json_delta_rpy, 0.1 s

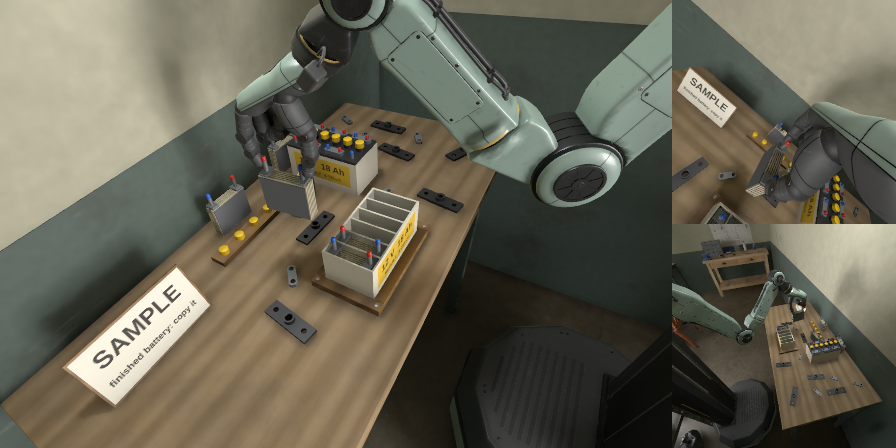R 612 235 225, 2 1 -100, 99 12 2, 45, tips 19 13 149, 20 99 150, 8 54 76, -14 51 67. Base. Camera 279 571 539, 42 -58 -70, -85 -52 -9

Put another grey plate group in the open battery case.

{"arm": {"position": {"x": -21.3, "y": -15.0, "z": 5.7}, "rotation": {"roll": 0.1, "pitch": -0.1, "yaw": -1.1}, "grip": 0.26}}
